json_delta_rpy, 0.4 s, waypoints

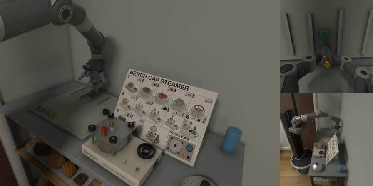R 616 465 878, -3 5 -100, -40 92 6, 21, tips 0 -23 176, 30 122 159, 0 21 178, -30 124 157. Base. Camera 282 -511 1342, 51 73 -45, 84 -54 7

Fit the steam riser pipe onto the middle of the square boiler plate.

{"arm": {"position": {"x": 0.0, "y": 0.2, "z": 1.9}, "grip": 0.01, "thumb": {"thumb_x": 0.0, "thumb_y": 30.6, "thumb_z": -15.2}, "index": {"index_x": 0.0, "index_y": -10.2, "index_z": 7.9}, "middle": {"middle_x": 0.0, "middle_y": -44.7, "middle_z": -25.8}, "ring": {"ring_x": 0.0, "ring_y": -11.4, "ring_z": 9.1}}}
